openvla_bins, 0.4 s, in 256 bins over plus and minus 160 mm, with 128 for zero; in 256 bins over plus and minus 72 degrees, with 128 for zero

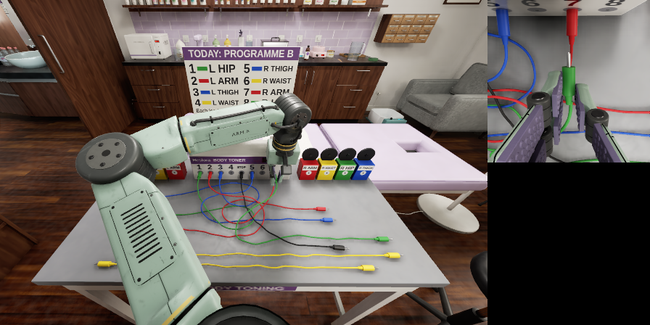R 107 50 597, 0 67 74, 100 1 -1, 12. Base. Head 0 39. Camera 511, 0 -78 -63

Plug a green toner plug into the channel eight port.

157 135 164 128 128 128 0 128 128 128 128 128
